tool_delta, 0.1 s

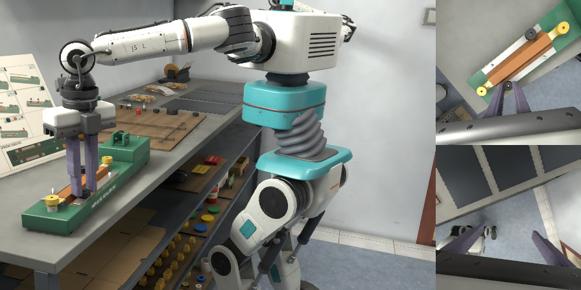R 236 230 1912, 0 100 0, 73 0 69, 128. L -248 364 822, 1 100 0, 66 -1 75, 22. Base. Camera 428, 2 30 95, 100 -5 0

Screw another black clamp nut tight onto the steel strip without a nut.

R500500500 L500500500500500510478 B500500500
